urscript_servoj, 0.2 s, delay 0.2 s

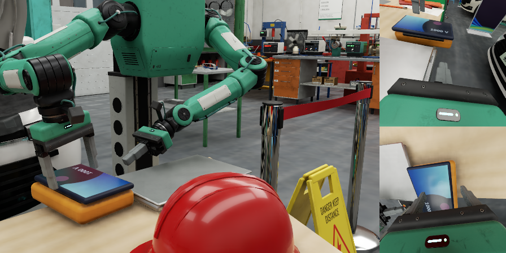R joints 21 66 -11 76 -104 96 -11, 515 -644 840, 0 19 -98, 8 -98 -19, 90. L joints 64 -16 -109 71 -141 9 -149, 400 -422 792, 0 -90 -43, -100 0 0, 0. Torso joints 615. Camera 1227 -1020 1109, -69 69 -22, 71 70 0
servoj([0.3647, 1.1455, -0.1988, 1.3349, -1.8176, 1.6792, -0.1974]) # right
rq_move(47) # right
servoj([1.1088, -0.2830, -1.8954, 1.2375, -2.4561, 0.1563, -2.6072]) # left
rq_move(255) # left
set_torso([0.615])

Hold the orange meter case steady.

servoj([0.1633, 1.2034, -0.0446, 1.3750, -1.6954, 1.6451, -0.0811]) # right
servoj([1.1089, -0.2834, -1.8963, 1.2361, -2.4553, 0.1549, -2.6070]) # left
rq_move(254) # left
